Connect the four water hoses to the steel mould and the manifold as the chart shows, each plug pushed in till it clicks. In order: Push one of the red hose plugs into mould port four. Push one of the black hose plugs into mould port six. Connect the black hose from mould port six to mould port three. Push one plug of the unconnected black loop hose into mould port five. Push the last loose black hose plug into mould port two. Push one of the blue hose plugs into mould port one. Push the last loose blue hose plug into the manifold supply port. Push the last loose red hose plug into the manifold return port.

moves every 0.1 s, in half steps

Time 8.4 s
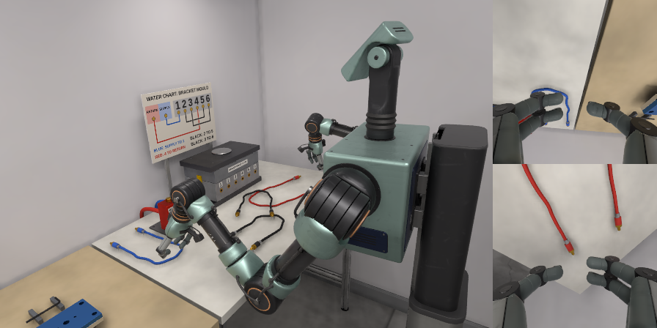C521 R577648617510594531474472592030t500476630i512523630m488523630e638610559 L439652462465590525445502416030t500524630i512477630m488477630e509653416

R502482496e496492500 L501484497e501484502
R502470496e497476499 L501472497e501470502
R502458496e497464499 L501460497e501460502
R502448496e496462500 L502450496e498454504
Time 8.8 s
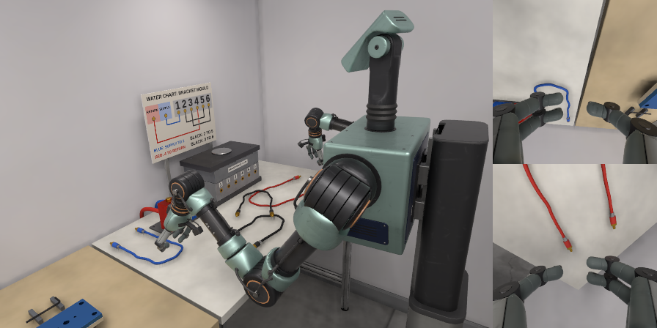C521 R577641617510594531474472592030t500476630i512523630m488523630e638605559 L438645462465590525445502416030t500524630i512477630m488477630e509648416

R502446496e496460500 L502446496e496454505
R502452496e496462500 L501452497e498454504
R502456496e496464500 L499458498e499458503
R502458496e496466500 L501458497e499458503
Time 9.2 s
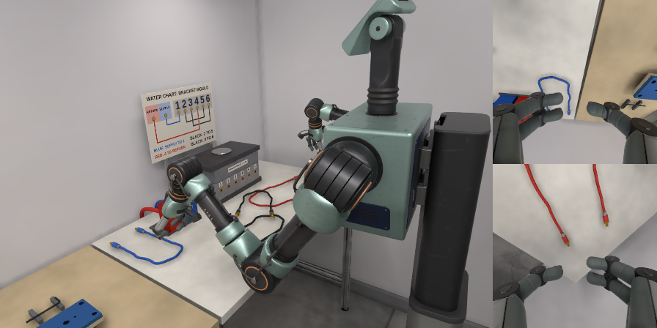C521 R577631617510594531474472593030t500476630i512523630m488523630e638595559 L439635462465590525445502416030t500524630i512477630m488477630e508638417

R502456496e496466500 L501456497e498458501
R502458496e497466499 L501460497e500458500
R502458496e497464499 L501460497e500458500
R502460496e497466499 L501462497e500460500
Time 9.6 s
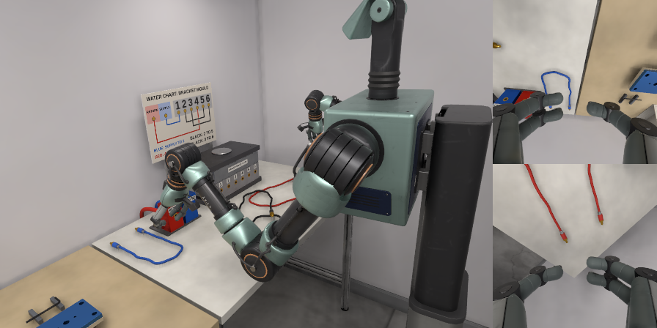C521 R577623617510594531474472593030t500476630i512523630m488523630e638587559 L439627462465590525445502416030t500524630i512477630m488477630e508629417

R502456496e496466500 L501458497e498458501
R501456497e496466500 L501456497e498458501
R501458497e496466500 L501458497e500458500
R502456496e497464499 L501458497e500458500
